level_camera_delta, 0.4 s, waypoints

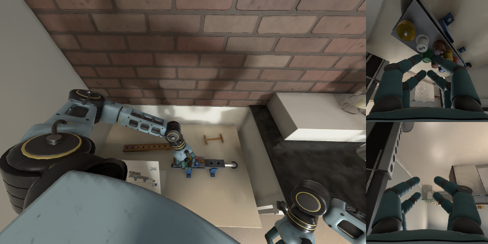R 301 554 -90, -14 76 -63, 98 0 -22, 26, tips 18 -21 131, 19 21 131, -19 20 131, -19 -21 131. L 26 642 222, 30 91 -29, 70 0 71, 16, tips 19 15 131, 19 -17 131, -19 -8 131, -19 8 131. Base. Camera 1617, 0 80 60, 100 0 0

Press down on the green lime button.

R500500500t500500500i500500500m500500500r500500500 L499497500500500500484t500484493i500524490m500522488r500477488
